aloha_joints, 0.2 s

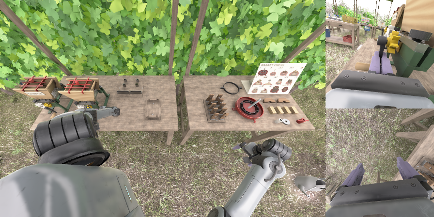R joints 39 -7 -6 62 -9 -102 18, 627 -131 223, 0 0 -100, 0 100 0, 94. L joints -19 44 -13 40 -11 -95 -24, -84 753 80, -84 54 0, 54 84 0, 9. Torso joints 638. Base. Head 57 60. Camera 196 56 904, 27 42 -87, 84 -54 0
[-0.331, 0.769, -0.222, 0.691, -0.189, -1.652, -0.418, 0.09, 0.678, -0.127, -0.105, 1.090, -0.156, -1.779, 0.314, 1.00, 0.638, 0.000, 0.000, 0.000, 0.999, 1.051]

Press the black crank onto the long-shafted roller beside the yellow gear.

[-0.330, 0.767, -0.226, 0.692, -0.188, -1.658, -0.417, 0.25, 0.679, -0.126, -0.105, 1.089, -0.156, -1.779, 0.314, 1.00, 0.638, 0.000, 0.000, 0.000, 0.998, 1.051]
